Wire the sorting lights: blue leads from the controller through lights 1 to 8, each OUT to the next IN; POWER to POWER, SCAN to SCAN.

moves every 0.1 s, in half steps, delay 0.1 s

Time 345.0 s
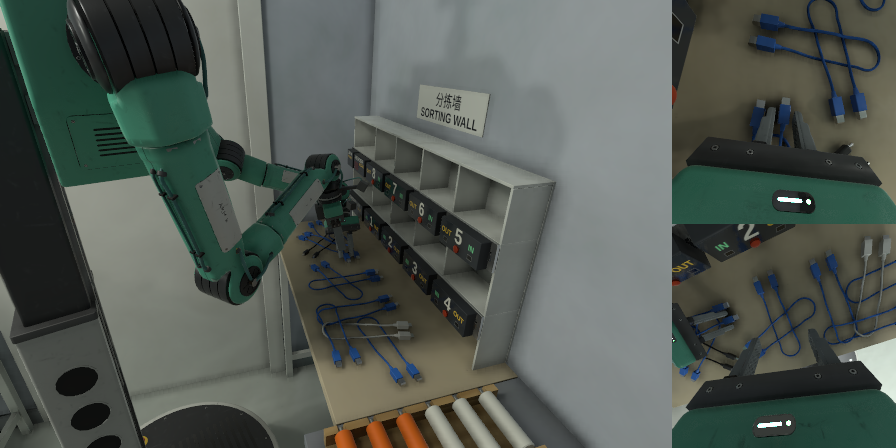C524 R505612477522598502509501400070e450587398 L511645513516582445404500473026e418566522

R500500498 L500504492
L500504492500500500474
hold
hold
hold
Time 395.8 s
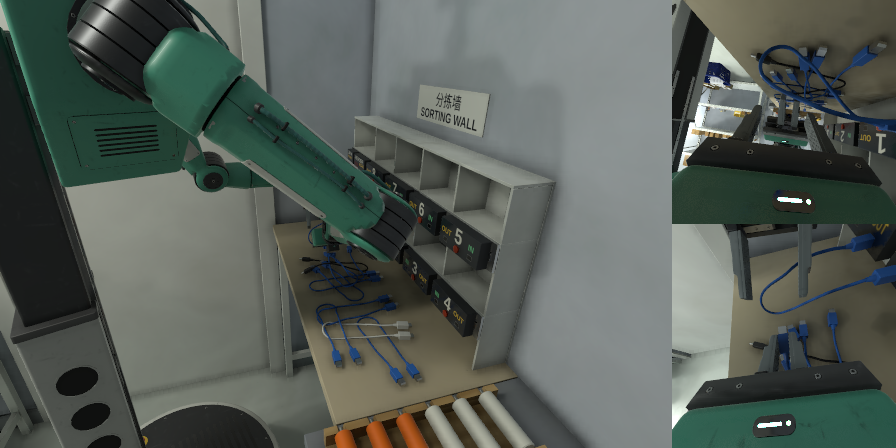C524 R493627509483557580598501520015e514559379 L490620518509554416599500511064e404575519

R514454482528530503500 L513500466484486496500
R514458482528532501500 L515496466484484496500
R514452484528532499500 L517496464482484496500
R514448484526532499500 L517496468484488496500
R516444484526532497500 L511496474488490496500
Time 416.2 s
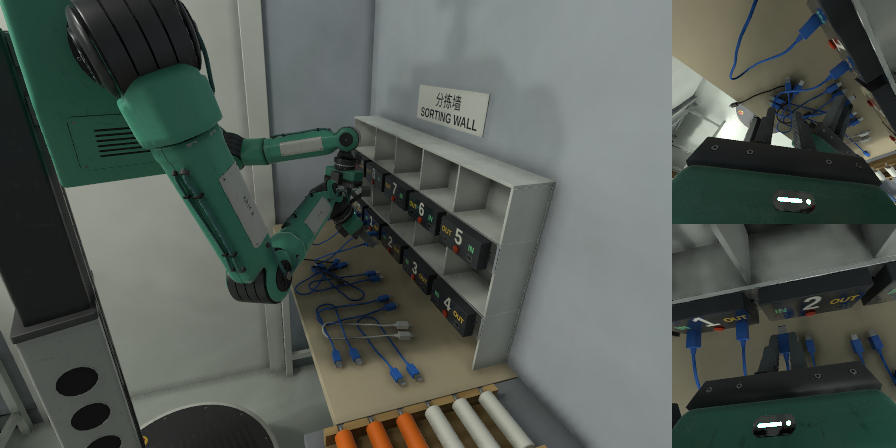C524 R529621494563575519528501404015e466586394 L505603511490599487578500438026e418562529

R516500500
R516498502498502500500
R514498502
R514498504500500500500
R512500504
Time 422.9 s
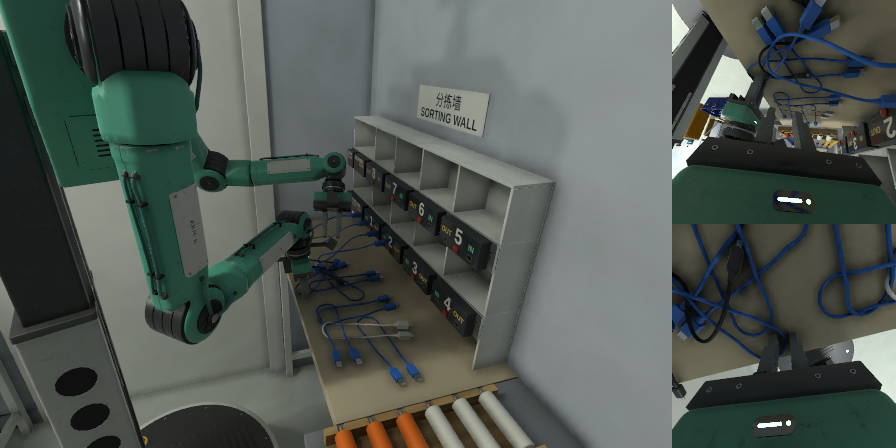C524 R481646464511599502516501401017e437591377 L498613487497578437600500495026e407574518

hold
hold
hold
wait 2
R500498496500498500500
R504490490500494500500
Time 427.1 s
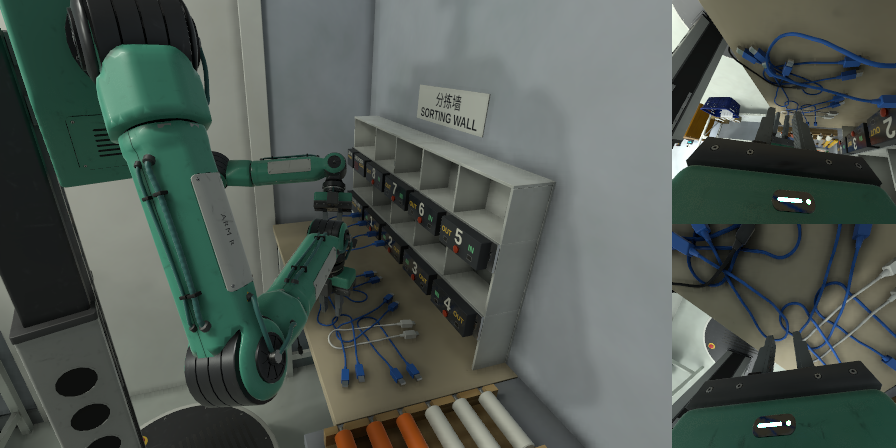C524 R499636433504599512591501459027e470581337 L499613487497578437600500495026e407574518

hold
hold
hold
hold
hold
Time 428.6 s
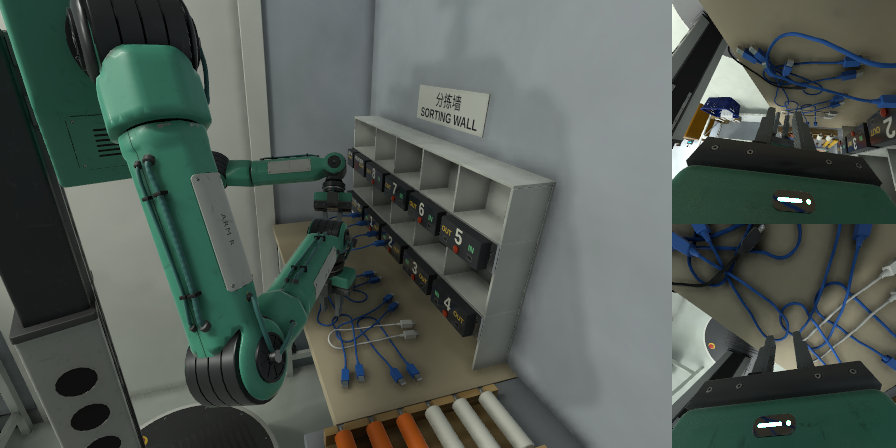C524 R499636433504599512591501459027e470581337 L499613487497578437600500495026e407574518

hold
hold
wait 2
R498496498 L498500498504502500496
R498496498498498500500 L498500494508508500500
R500494496496496500500 L500502490514516498500
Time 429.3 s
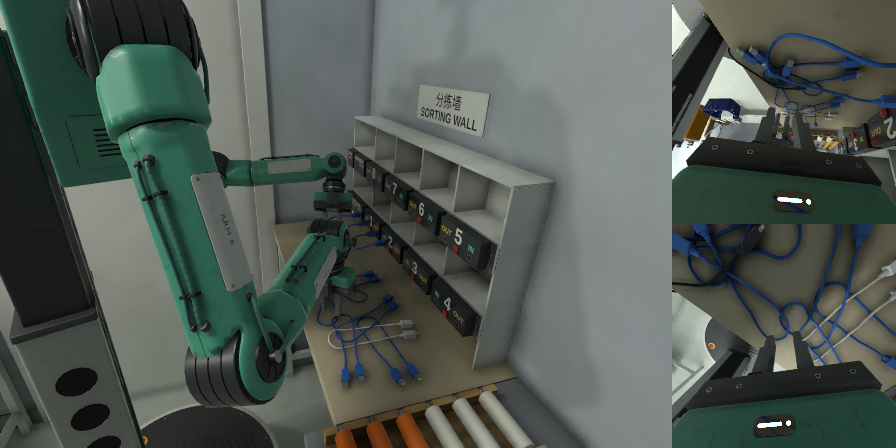C524 R499636433504599511592501460027e470581337 L499613486495579439600500493022e408574518

R502492494496496502500 L500504486520522496500
R502488492494496502500 L500504484526526495500
R502488492494496502500 L500504484528526495500
R500488494494494502500 L500506484528528493500
R500486492492494502500 L502506484526528491500
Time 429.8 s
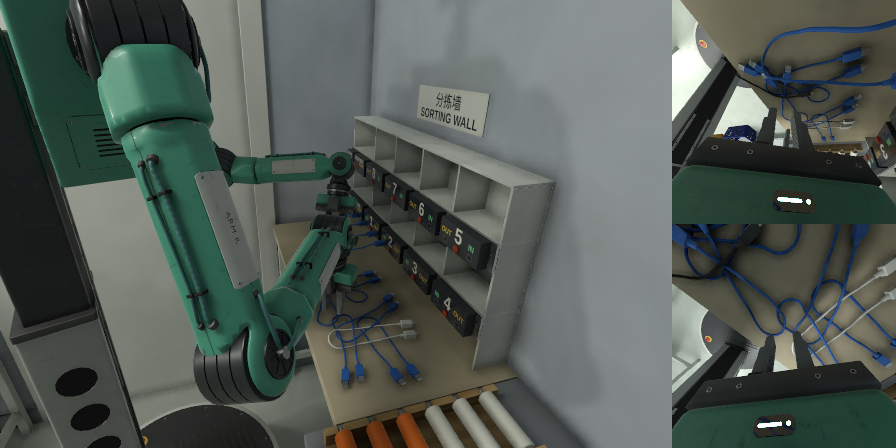C524 R499634431501600506593501464027e473580338 L499615482487591460595500470022e414571519

R502486492492492502500 L502506482526528489500
R502484492490492502500 L502504482526528487500
R502484492490492504500 L500504484524528487500
R502484492490492504500 L500506484524528487500
R504486492492492502500 L502506484524528485500
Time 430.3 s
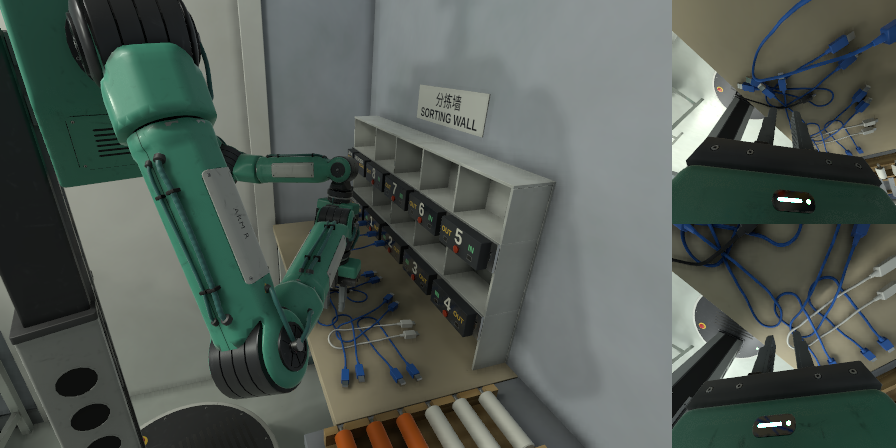C524 R500630429498600498596501471027e477579340 L500617477491598485585500447022e418569518

R502488492492494502500 L502506484522528484500
R500488492492494502500 L502506482522528482500
R500488494494494500500 L502506482522528482500
R500488496494494500500 L502506482520528480500
R500490496494496502500 L502508484518526480500
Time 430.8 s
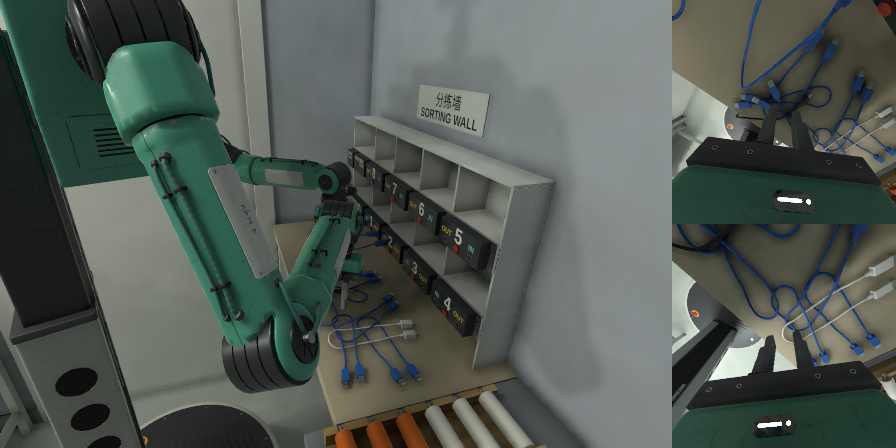C524 R501627427497600492597501476027e480578341 L501619473506600505568500427022e418568519

R500492496496496502500 L500508484518526480500e496496512
R500492496496496500500 L502508484516528478500
R500492496496496500500 L502506484515528476500
R500490498494496500500 L502506482513528476500
R500492496494496500500 L502508482513528476500
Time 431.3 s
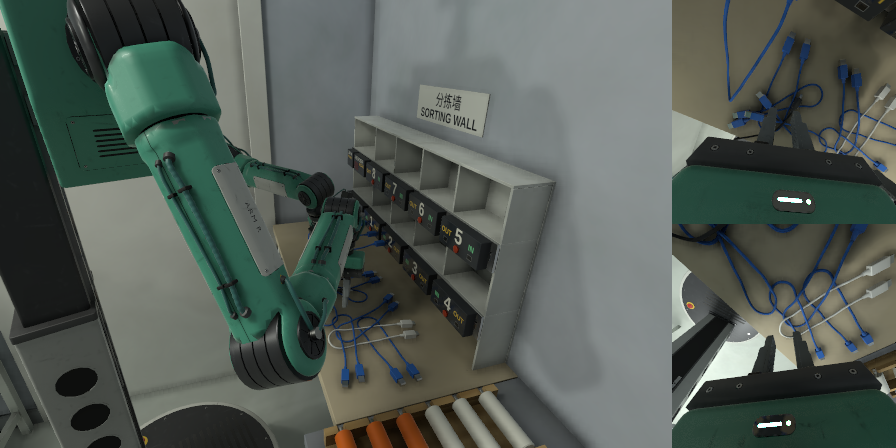C524 R502626426497599487598501480027e482578342 L502621468529594515548499412022e416568521

R500492496496496500500 L504510484511528476500
R500492494496496502500 L504512482509528474500
R500488494494496502500 L502518482509528474500
R502484492492492500500e522492510 L500536486508522478500e482504508
R504478490488490500500e534484509 L498552492504516484500
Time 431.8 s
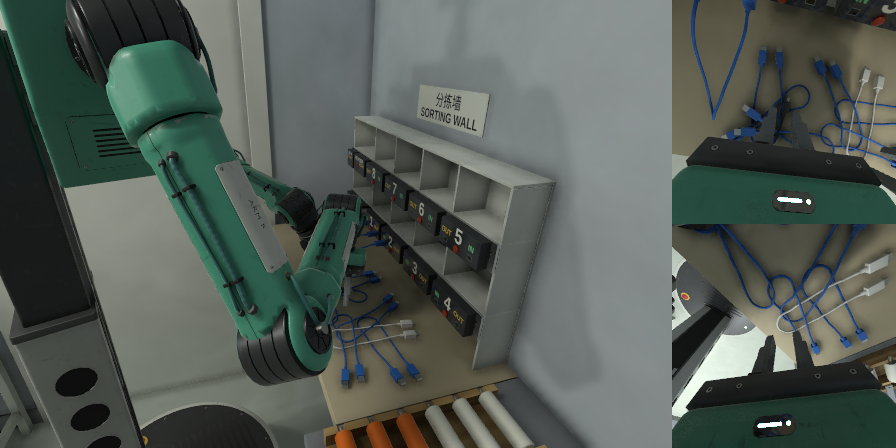C524 R502623424497598482599501484027e485577343 L503627464552584514526500403022e412569524

R504482490490492502500e534482507 L500548496502508492500
R504488494492494502500e528484505 L498534498500504498500
R500494496e524488501 L498518500
R498494498e520488500 L496508500
Re518488498
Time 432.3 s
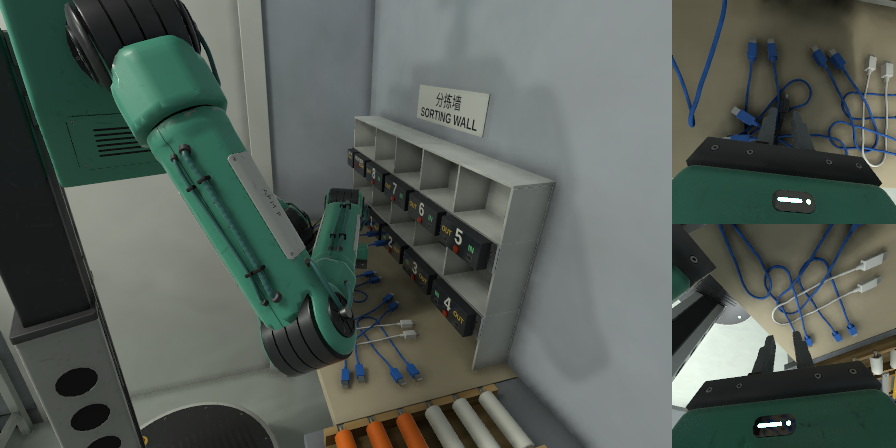C524 R503621423496597476599501489027e492573344 L503635463556582512522500402022e410571523

L498498500
Re510494500 L498500500
hold
R498498500
hold
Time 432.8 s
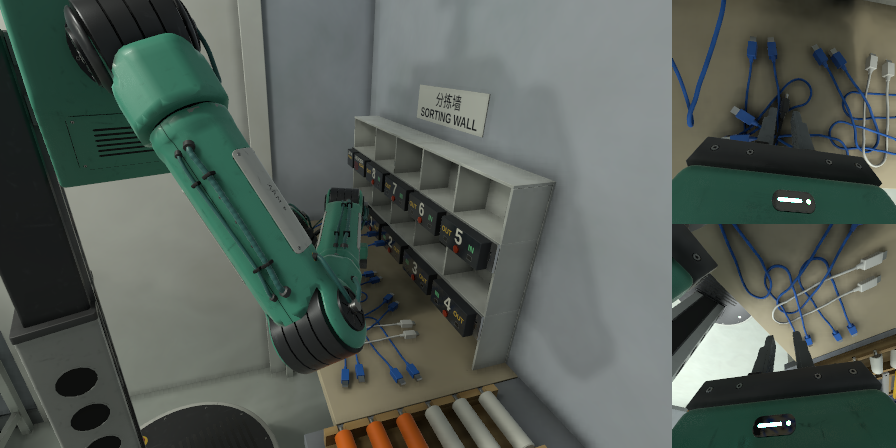C524 R503620423496597476599501489027e494571343 L503635463556582512522500402022e410571523

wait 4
R496498502
hold
hold
hold
Le486514490
Le463534471
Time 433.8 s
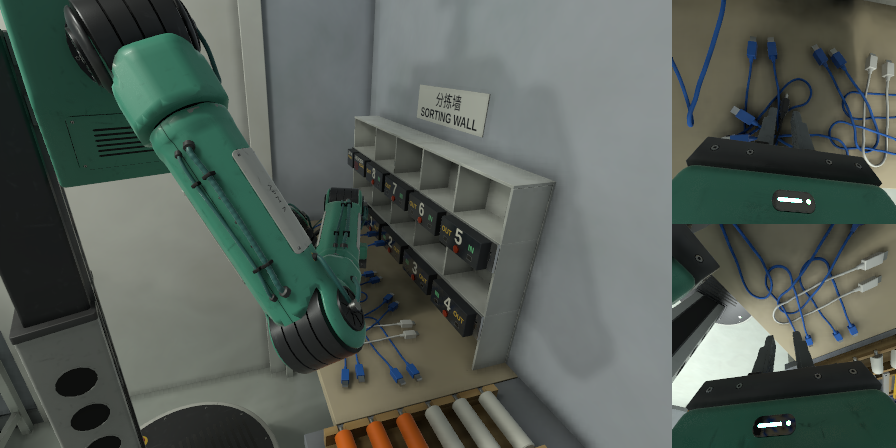C524 R503620423496597476599501489027e494571343 L503635463556582512522500402022e409572522

L496498498e449546455
Le447546445
L498498498e447544439
Le449540435
Le452536429
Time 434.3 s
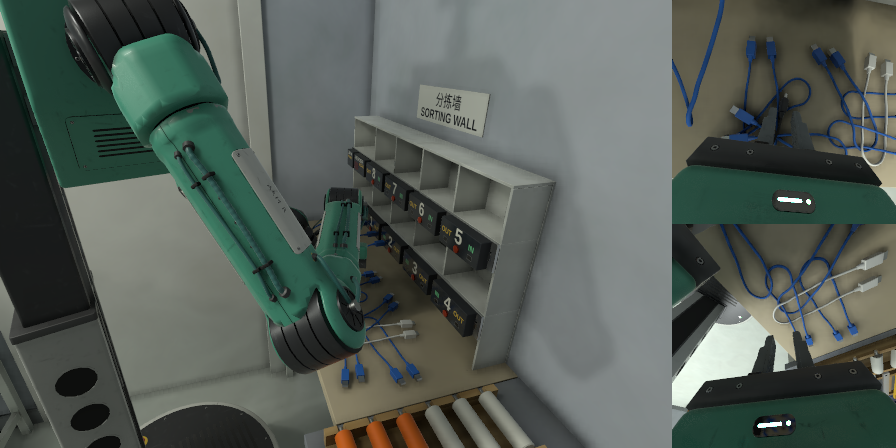C524 R503620423496597476599501489027e494571343 L503635463556582512522500402022e395583508

L498498498e454532425
R498498500 Le458528421
Le464522423
hold
Le494504482
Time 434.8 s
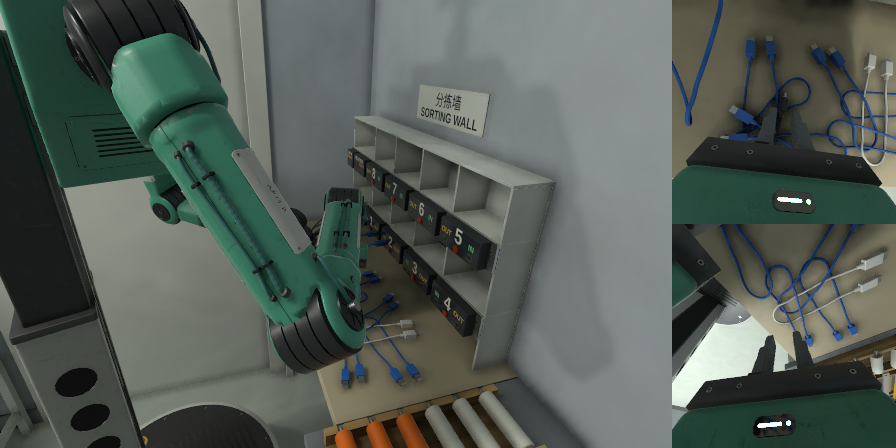C524 R503620423496597476599501489027e494571344 L503635463556582512522500402022e386589490

hold
hold
hold
L504508502498502504496
L514520506496504506500
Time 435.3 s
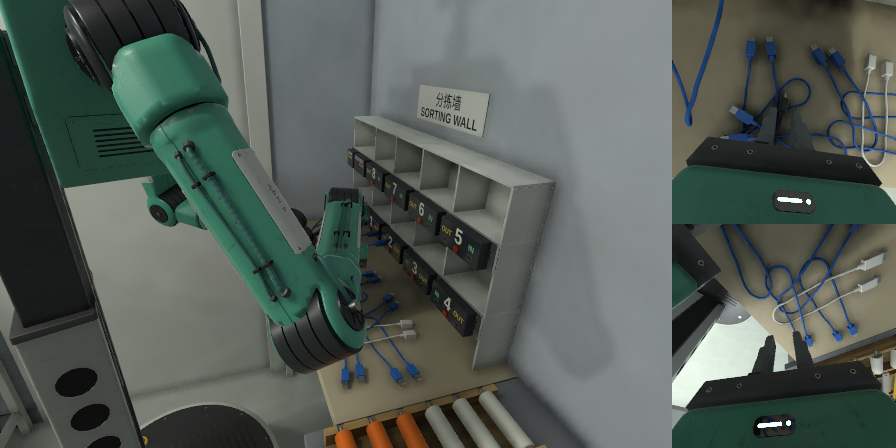C524 R503620423496597476599501489027e494571344 L504636463555583512522500402019e386589490

L520526508496504506500
L518526508
L514524504498500502500
L510520504
L504510502
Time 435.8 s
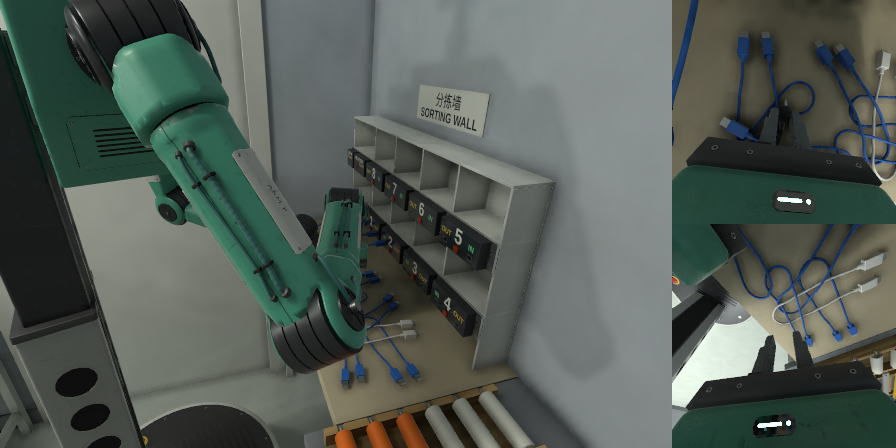C524 R503620423496597476599501489027e494571344 L509643465552585509520498402018e392588489

hold
hold
L498500502500500500482
hold
hold
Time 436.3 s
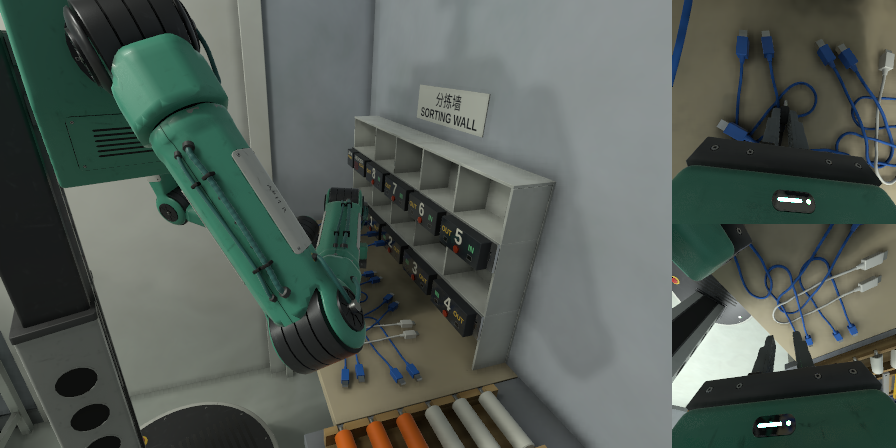C524 R503620423496597476599501489027e494571343 L509643465552585510520498402012e392588489

hold
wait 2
L496486498502498496500
L492472498502498492500
L488454498502496490500
L482442502504494486500
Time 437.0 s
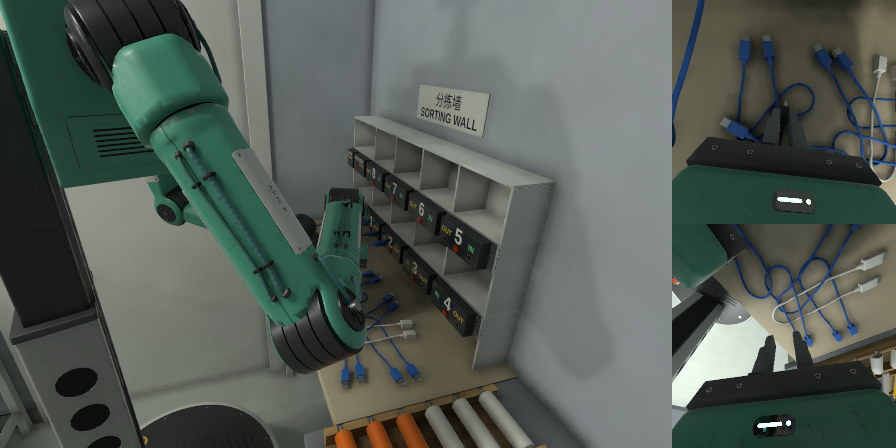C524 R503620423496597476599501489027e494571344 L508638465556582511522499402012e389589489

L472430505506488486500
L464420509506484486500e458506497
L456408515506482486500
L450402519508480484500
L448398519508478484500
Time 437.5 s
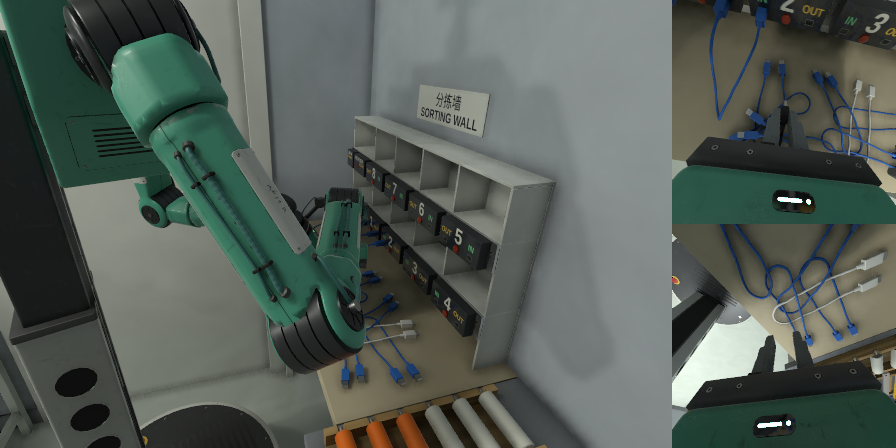C524 R503620423496597476599501489027e494571343 L498616468564574523535500406012e377591488

L448398519508478484500
L451396525508478484500e470502489
L457398531508478484500e480500494
L461396537508478486500e494500494
L467396541508480490500
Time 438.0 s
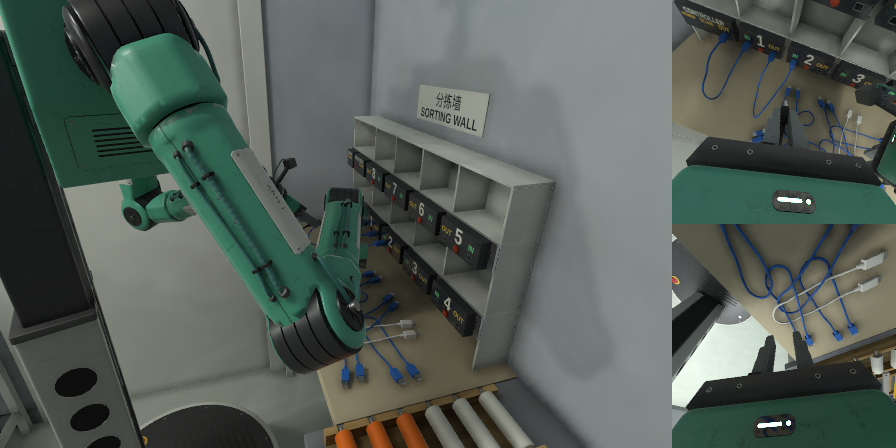C524 R503620423496597476599501489027e494571344 L486590475567562540552499415012e370591485

L473396547508480490500
L477398552508480490500
L477400556508480492500e538498503
L479398556508480492500e548498507
L479400556508480492500e554496507
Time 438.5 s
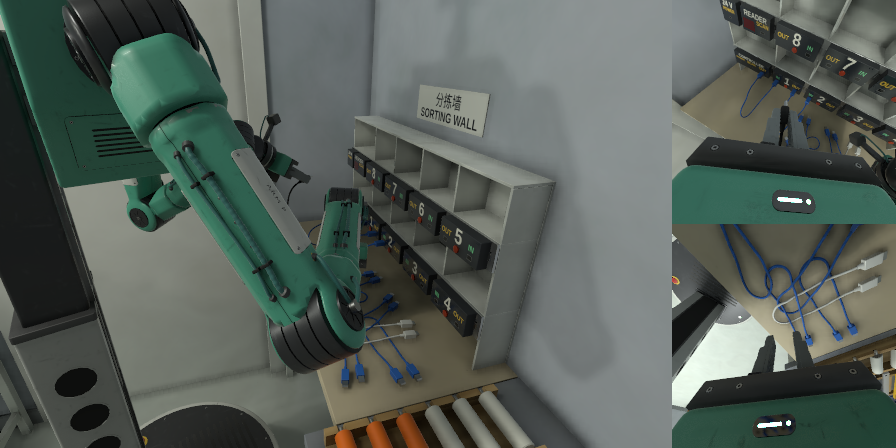C524 R503620423496597476599501489027e494571344 L480563488563554556567499425012e377591484

L481406554508482492500e556496503
L489422548508484492500e548496487
L497442542506488494500e537496471
L503460536504492496500e532496481
L507470534
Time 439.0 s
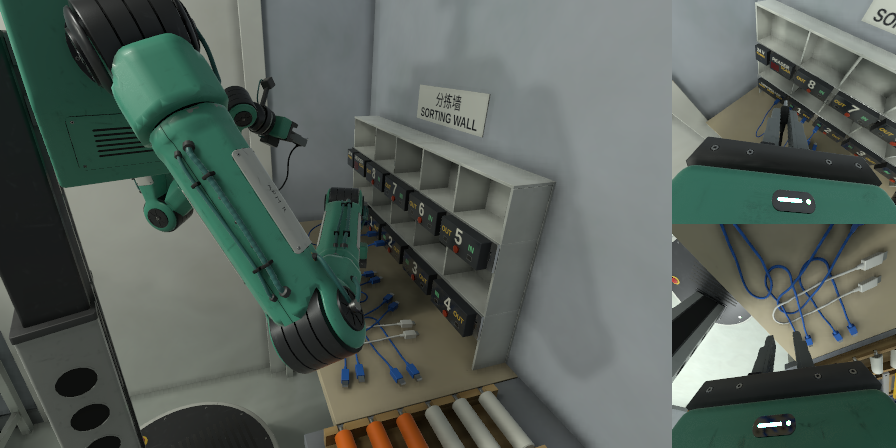C524 R503620423496597476599501489027e494571344 L479545501558548566575499434012e389590481

L511478536502496498500
L515482536
L515484534
L515484534502498498500
L513486528
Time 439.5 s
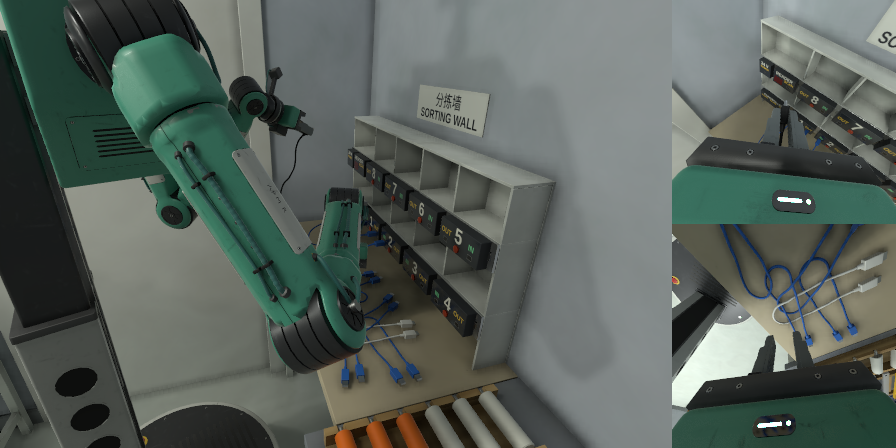C524 R503620423496597476599501489027e494571344 L483541510557546568577499436012e395588484

L508488522500498500500
L504494514
hold
L498498502
hold
